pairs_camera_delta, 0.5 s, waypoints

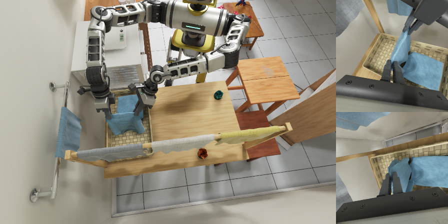R -270 17 758, 0 73 68, -14 -68 72, 7. L -146 0 762, -50 72 49, -35 -68 64, 7. Base. Camera 885, 0 -39 -92

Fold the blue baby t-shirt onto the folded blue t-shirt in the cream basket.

R: position x=-5 y=-28 z=+33 rotation rx=-2.1 ry=+0.3 rz=-0.3 grip=-1 | L: position x=-5 y=-28 z=+33 rotation rx=-1.1 ry=-0.3 rz=-1.1 grip=+1 | base forward=+0 left=+0 turn_left=+0.0
